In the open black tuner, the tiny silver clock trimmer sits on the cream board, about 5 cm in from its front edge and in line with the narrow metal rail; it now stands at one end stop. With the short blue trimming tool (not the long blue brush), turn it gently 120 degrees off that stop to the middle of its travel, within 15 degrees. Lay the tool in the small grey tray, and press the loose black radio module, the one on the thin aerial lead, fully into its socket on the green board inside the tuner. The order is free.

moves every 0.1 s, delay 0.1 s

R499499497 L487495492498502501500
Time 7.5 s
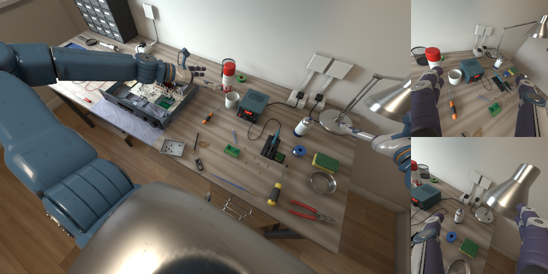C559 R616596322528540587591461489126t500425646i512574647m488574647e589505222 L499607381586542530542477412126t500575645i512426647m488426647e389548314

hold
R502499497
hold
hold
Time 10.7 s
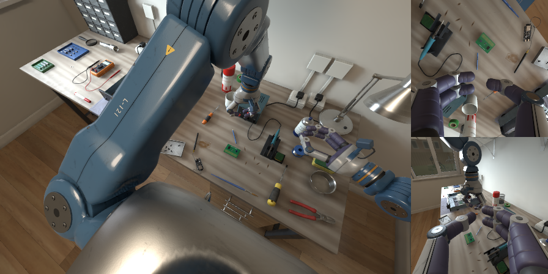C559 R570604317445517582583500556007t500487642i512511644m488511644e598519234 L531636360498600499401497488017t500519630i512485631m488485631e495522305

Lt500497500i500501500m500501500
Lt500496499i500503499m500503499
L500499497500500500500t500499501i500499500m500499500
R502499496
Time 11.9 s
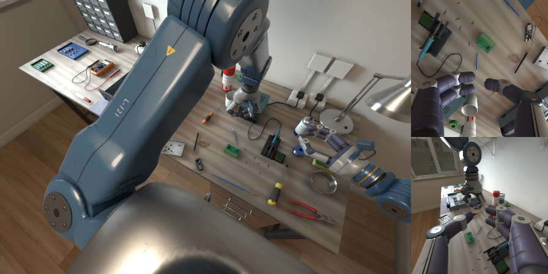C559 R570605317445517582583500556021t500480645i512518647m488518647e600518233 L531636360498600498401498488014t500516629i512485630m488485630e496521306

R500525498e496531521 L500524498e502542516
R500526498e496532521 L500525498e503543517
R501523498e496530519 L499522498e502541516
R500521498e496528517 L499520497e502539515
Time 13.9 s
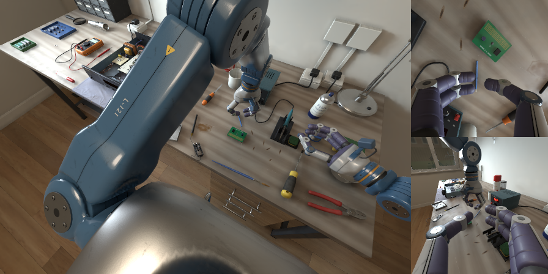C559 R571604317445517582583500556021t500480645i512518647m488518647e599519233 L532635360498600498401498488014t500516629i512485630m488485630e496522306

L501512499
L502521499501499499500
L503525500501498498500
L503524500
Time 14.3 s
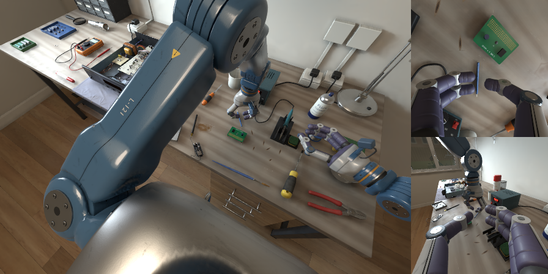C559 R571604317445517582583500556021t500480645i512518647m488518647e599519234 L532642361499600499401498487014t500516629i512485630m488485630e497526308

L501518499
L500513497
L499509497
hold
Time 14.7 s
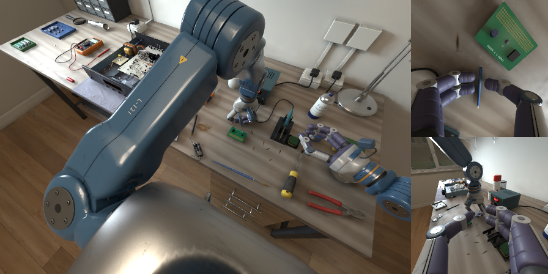C559 R571604317445517582583500556021t500480645i512518647m488518647e599519234 L533650361499600499401499486014t500516629i512485630m488485630e499531311

L499501498
Li500499501m500499501
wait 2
L500502498
Lt500496501i500504501m500504501
L499503498
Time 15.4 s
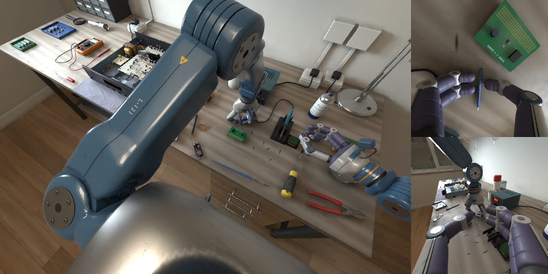C559 R571604317445517582583500556021t500480645i512518647m488518647e600519234 L533650361500600500401500486014t500516629i512485630m488485630e499532312

L499503498500500500500t500496500i500505500m500504500
Lt500496500i500505500m500505500
Li500504501
Lt500497501i500504501m500504501
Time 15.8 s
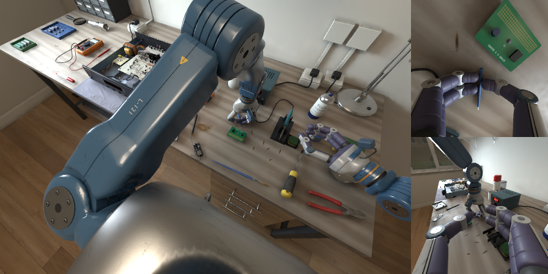C559 R571604317445517582583500556021t500480645i512518647m488518647e600519234 L533650362500600500401500486003t500511629i512491630m488491630e499532312

Lt500497501i500504501m500504501
Lt500501500i500500501m500499500
Lt500499499i500501499m500501499
Lt500498498
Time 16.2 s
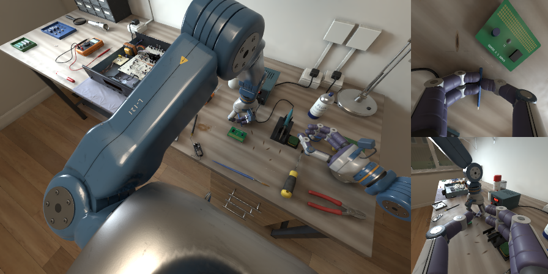C559 R571604317445517582583500556021t500480645i512518647m488518647e600519234 L533650362500600500401500486000t500510629i512493630m488492630e499532312

Li500502500m500502500
Li500502500m500502500
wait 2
L499499497
L499495497
L499491497
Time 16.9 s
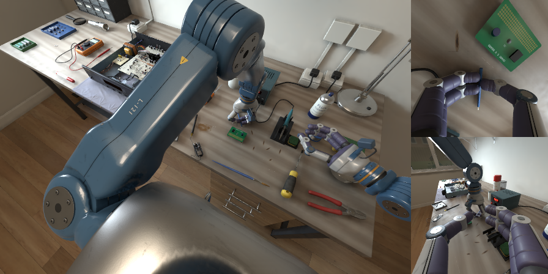C559 R571604317445517582583500556021t500480645i512518647m488518647e600519234 L533650361500600500401500486000t500510628i512493630m488493630e499532312

L499486497t500497499i500502499m500502499
L500482497i500503499
L500481498t500496498m500503499
L500487498t500495497i500504498
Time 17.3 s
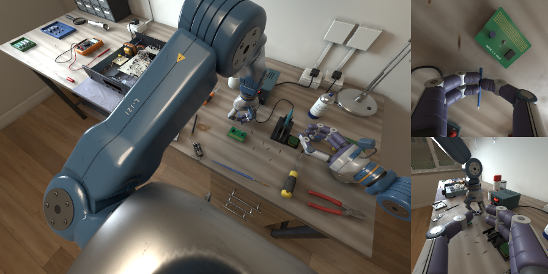C559 R571604317445517582583500556021t500480645i512518647m488518647e599519234 L533644361500600500401500486000t500510629i512493630m488493630e498527309

Lm500504498
hold
hold
hold
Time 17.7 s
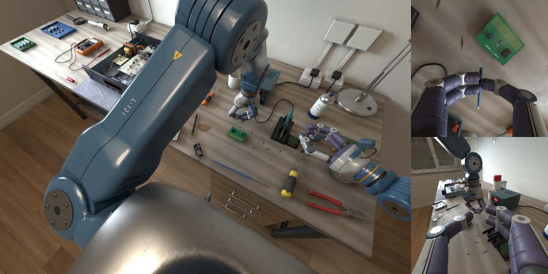C559 R571604317445517582583500556021t500480645i512518647m488518647e599519234 L533642361499600500401499486000t500510629i512493630m488493630e498527309

hold
L499498497
hold
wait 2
L498494504501494497500t500492495i500507496m500506496
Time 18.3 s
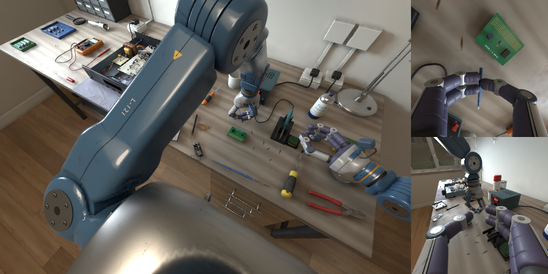C559 R571604317445517582583500556021t500480645i512518647m488518647e599519234 L533642361499600500401499486000t500510629i512493630m488493630e498527308

L496489511502487493500t500490493i500509495m500508495
L492484520504479489500t500489493
L489480526504473487500m500509495
L488477527504470485500t500488492i500510494
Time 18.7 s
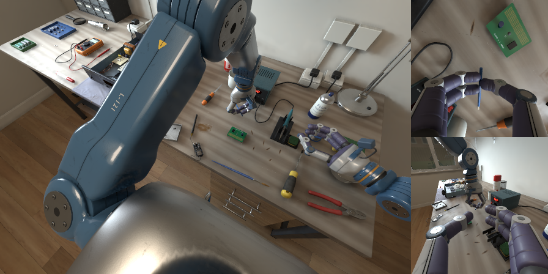C559 R571604317445517582583500556021t500480645i512518647m488518647e599519234 L531637368510599505407511464000t500509629i512493630m488493630e492523311

L486476527504469484500m500510494
L485477525503470484500
L484477524502471484500
L482477523501471484500
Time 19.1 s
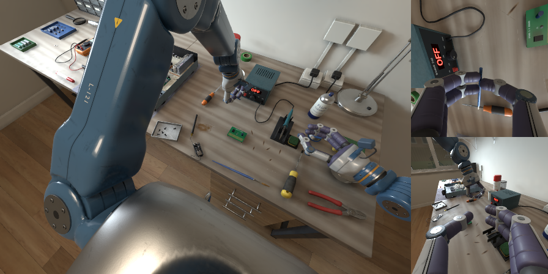C559 R571604317445517582583500556021t500480645i512518647m488518647e600519234 L526628380528594517437532429000t500509629i512493631m488493630e478516315

L480477523501470484500
L479478521500470484500
L479478519499470483500
L477479518499470482500
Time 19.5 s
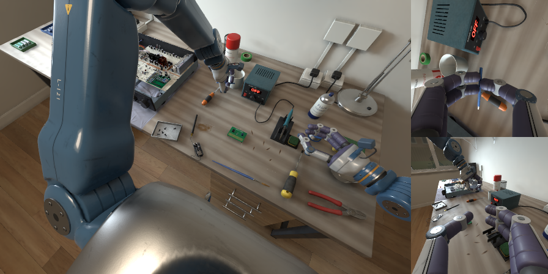C559 R571604317445517582583500556021t500480645i512518647m488518647e600519234 L519618390539586532482542411000t500509629i512493631m488493630e463512317

L474480518500471483500
L465477527506474485500
L458475536513477488500
L452475538513478488500
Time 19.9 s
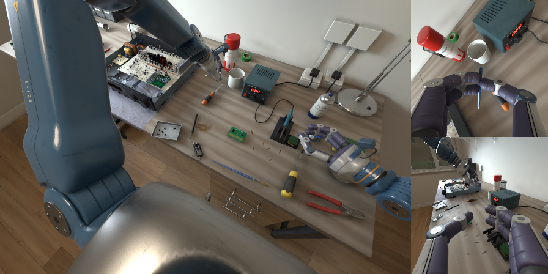C559 R571604317445517582583500556021t500480645i512518647m488518647e599519234 L507609401543574552528544415000t500509629i512493631m488493630e447510318

L447476536510477484500
L443478533508477481500
L441481530507477480500
L438486526508476479500
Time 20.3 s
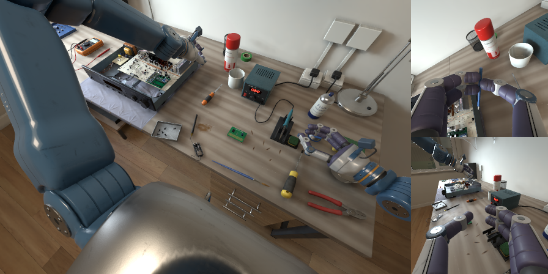C559 R571604317445517582583500556021t500480645i512518647m488518647e600519234 L487601417538555574564543436000t500509629i512493631m488493630e424517320

L437491522508476478500
L435497518508476479500
L432503516508475479500
L432509511508476481500
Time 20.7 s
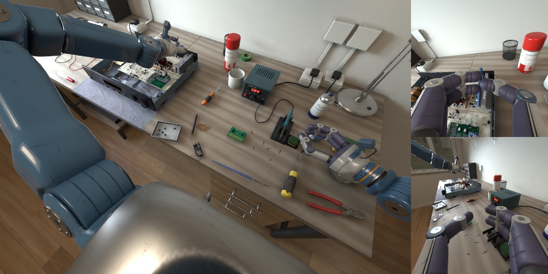C559 R571604317445517582583500556021t500480645i512518647m488518647e600519234 L462599428524536590591522466000t500509629i512493631m488493630e403533319

L433514507508477484500
L434519505508478487500
L437521503507481491500
L445519501506485496500
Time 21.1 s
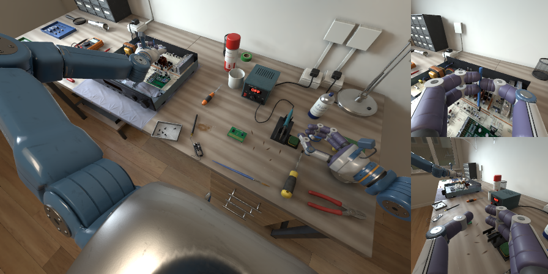C559 R571604317445517582583500556021t500480645i512518647m488518647e600519234 L436607433502523597600502498000t500509629i512493631m488493630e393548318

L456516501506489500500
L468511500505493501500
L478508499503496502500
L486503498
